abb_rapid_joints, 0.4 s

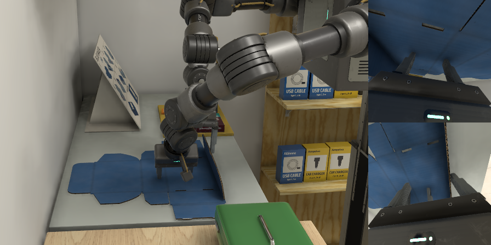R joints 92 -8 -116 87 -64 1 95, 471 31 948, 5 0 -100, -100 0 -5, 101. L joints 84 26 -125 89 -21 11 64, 530 91 898, 0 -58 -81, 100 0 0, 70. Torso joints 847. Camera 644 1407 1515, -10 -94 -33, -99 10 1
T_ROB_R: MoveAbsJ [91.8,-8.0,-115.7,86.7,-64.5,0.8,95.2], vmax, fine, tool0;
T_ROB_R: g_MoveTo 100.8;
T_ROB_L: MoveAbsJ [83.5,26.3,-124.7,88.6,-20.6,11.4,64.4], vmax, fine, tool0;
T_ROB_L: g_MoveTo 69.7;
Set_torso [847.4];

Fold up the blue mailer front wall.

T_ROB_R: MoveAbsJ [89.4,-9.1,-118.3,77.1,-62.2,2.4,88.1], vmax, fine, tool0;
T_ROB_R: g_MoveTo 100.0;
T_ROB_L: MoveAbsJ [82.5,25.5,-125.1,87.4,-20.6,11.2,64.0], vmax, fine, tool0;
T_ROB_L: g_MoveTo 70.0;
Set_torso [846.4];
